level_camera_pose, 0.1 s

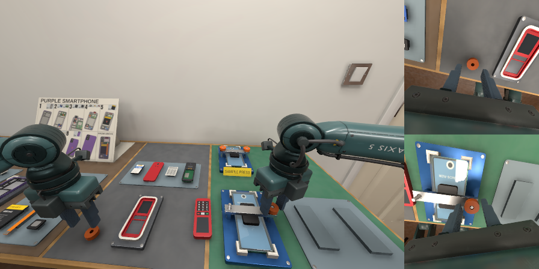R 180 314 233, 0 100 0, 96 0 29, 40. L -283 324 204, 1 100 0, 100 -1 -3, 41. Base. Camera 1206, 0 43 90, 100 0 0
R545579308500600500596500529040 L429581301501600500600499497041 B500500500

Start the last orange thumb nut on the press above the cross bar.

R545579308500600500596500529023
